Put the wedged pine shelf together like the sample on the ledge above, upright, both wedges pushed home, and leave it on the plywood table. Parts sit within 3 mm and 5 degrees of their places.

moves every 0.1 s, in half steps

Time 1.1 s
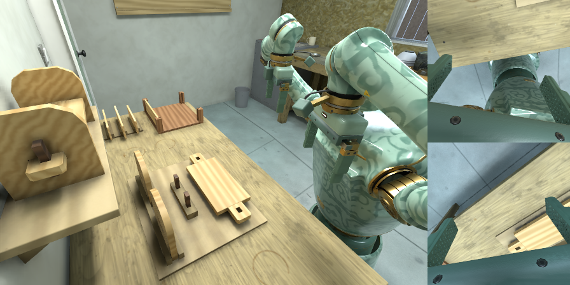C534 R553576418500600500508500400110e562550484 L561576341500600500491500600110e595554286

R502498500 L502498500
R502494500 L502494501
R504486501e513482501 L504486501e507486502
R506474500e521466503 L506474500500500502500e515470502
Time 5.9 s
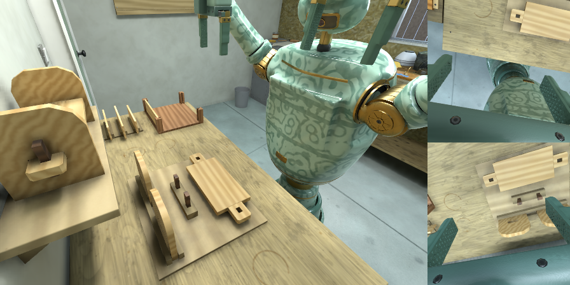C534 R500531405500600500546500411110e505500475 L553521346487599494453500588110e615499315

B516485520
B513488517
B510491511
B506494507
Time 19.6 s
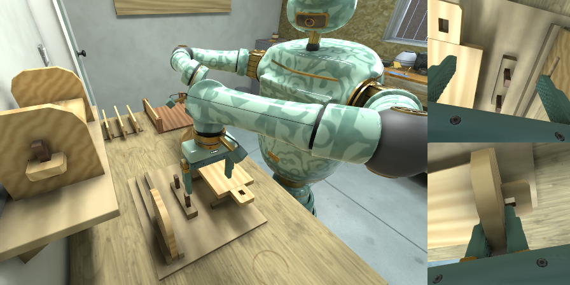C534 R489604407503600494451507587016e470551482 L497596344500600502413501450100e562540310

L394488462496500501500
R500494500 L405498466
L428504475496500501500
L452504483
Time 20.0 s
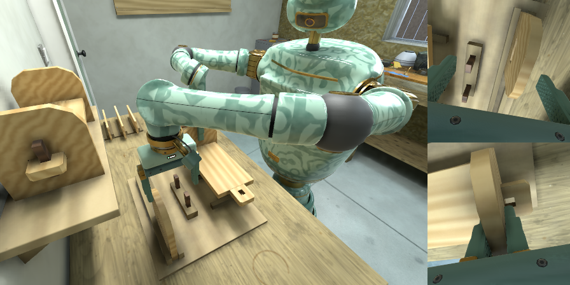C534 R489604407503600494451507587016e470551482 L479595337500600501413501450100e549540323

L475502490
hold
hold
hold
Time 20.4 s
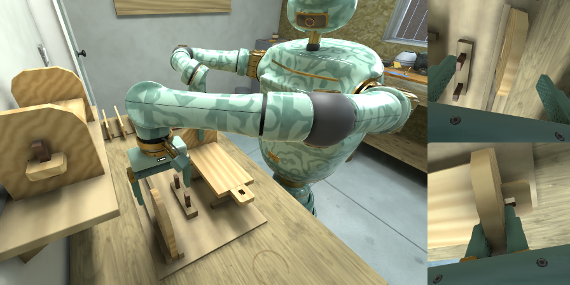C534 R489604407503600493451507587016e470551482 L475595335500600500413500450100e546540326

hold
L493510498
L488524493
R502498500 L485548489
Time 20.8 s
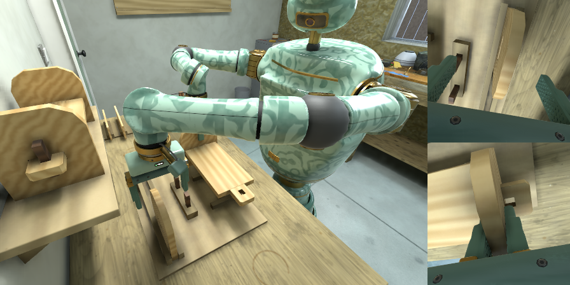C534 R489604407503600493451507587016e470551482 L473598334500600500413500451100e545542327

L485562491500498500473
L493558496
L498542499500500500465
L502528500
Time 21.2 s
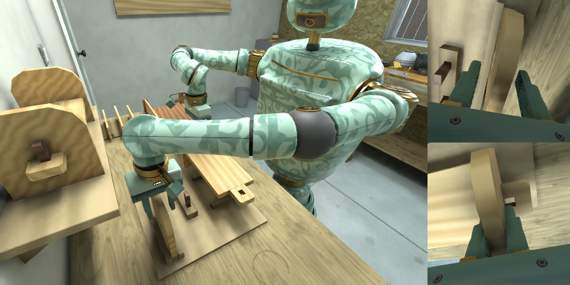C534 R489604407503600493451507587016e470551482 L471610333500600500413500450045e543549329

L502520501500500500490
L502514500
L500508500
hold
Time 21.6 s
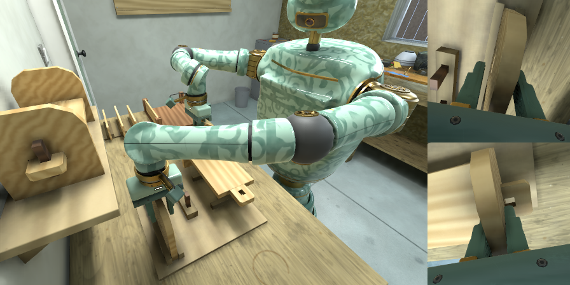C534 R489604407503600493451507587016e470551482 L471613333500600500413501450035e543551329

L502500501
L502500501498500500466
hold
L500498500500500500500
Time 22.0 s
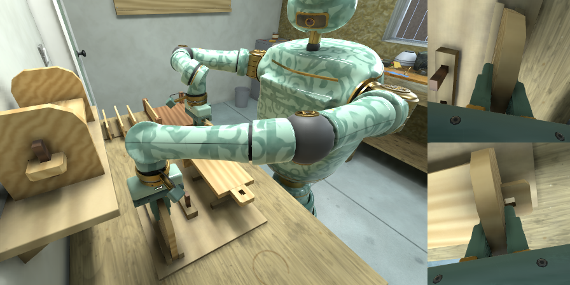C534 R489604407503600493451507587016e470551482 L471613333500600500413500450016e543551328

hold
hold
L502498501
hold
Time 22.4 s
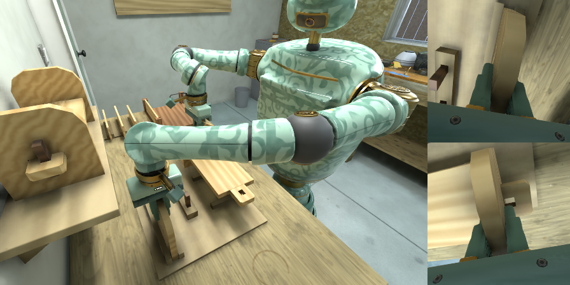C534 R489604407503600493451507587016e470551482 L471613333500600500413500450016e543551329

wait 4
L502496501
hold
hold
hold
L502486500
L504472499
